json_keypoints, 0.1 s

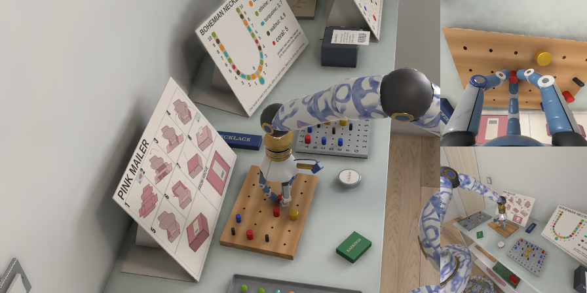R 527 -140 859, 0 -1 -100, 74 67 -1, 14, tips 0 -15 147, 13 7 148, -13 8 148. Camera 641 924 2017, 1 -74 -67, -99 7 -10
{"arm": {"points": [527.0, -138.9, 979.1, 514.6, -151.7, 859.3, 539.8, -128.9, 859.0], "thumb": [0.0, -15.1, 147.4], "index": [12.9, 7.5, 147.8], "middle": [-13.1, 7.6, 147.8]}}

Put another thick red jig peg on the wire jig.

{"arm": {"points": [527.1, -138.9, 979.5, 519.8, -147.0, 859.6, 534.7, -133.6, 859.5], "thumb": [0.0, -10.1, 144.4], "index": [5.4, 3.0, 143.3], "middle": [-5.6, 3.1, 143.3]}}
